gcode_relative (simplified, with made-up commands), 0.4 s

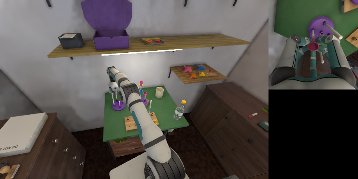R 800 10 965, 0 0 -100, -81 59 0, 29, tips 0 -23 146, 22 -7 145, 13 18 146, -14 18 145, -22 -7 145. Base. Camera 21 152 1669, 69 -31 -66, -42 -91 0

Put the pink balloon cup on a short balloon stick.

G91 G1 X2.2 Y-6.4 Z-5.2 A0.0 B0.0 C0.0 S14.7
M100 (ring) 1.2 0.7 0.7
